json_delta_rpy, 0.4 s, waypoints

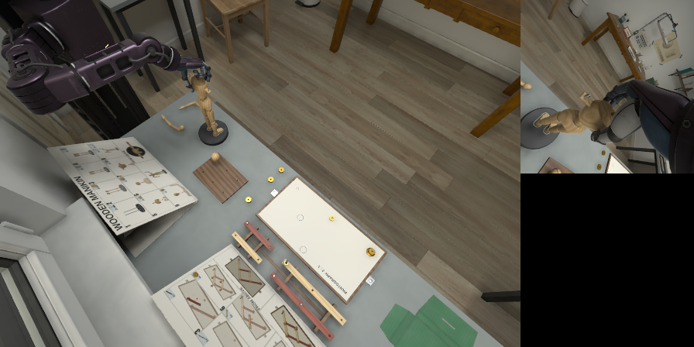R 519 35 998, 25 -3 -97, 27 96 4, 50, tips 11 6 105, 21 69 105, 5 69 106, -8 35 48, -18 34 44. Base. Camera 1005 -443 1606, -23 40 -89, 89 46 -2

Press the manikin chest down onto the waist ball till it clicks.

{"arm": {"position": {"x": -0.8, "y": -0.3, "z": 5.0}, "rotation": {"roll": -0.2, "pitch": 0.2, "yaw": -0.1}, "grip": 0.63, "thumb": {"thumb_x": 1.0, "thumb_y": 1.4, "thumb_z": 0.0}, "index": {"index_x": 0.0, "index_y": 2.2, "index_z": -0.1}, "middle": {"middle_x": 0.0, "middle_y": 1.5, "middle_z": 0.0}, "ring": {"ring_x": 0.0, "ring_y": -0.8, "ring_z": 4.4}, "little": {"little_x": 0.5, "little_y": -0.9, "little_z": 3.9}}, "base": {"forward": 0.6, "left": -0.8, "turn_left": 0.1}}
